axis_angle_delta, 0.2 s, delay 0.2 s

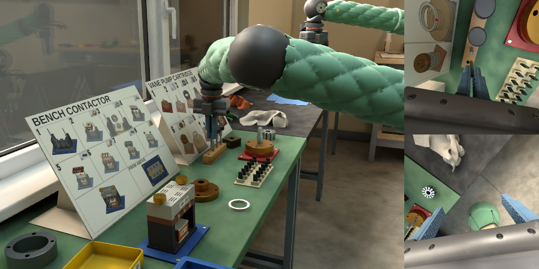R 756 -246 281, 0 0 -100, -32 -95 0, 110. L 821 299 97, 0 0 -100, -95 -32 0, 6. Camera 51 1210 474, 63 -71 -30, -75 -66 -1

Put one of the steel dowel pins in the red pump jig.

right position: 0.1 -0.1 -0.1; rotation: 0.60 0.40 0.70 0.1
left position: -2.9 -9.4 2.2; rotation: 0.74 0.67 0.06 0.2; gripper: 0.0
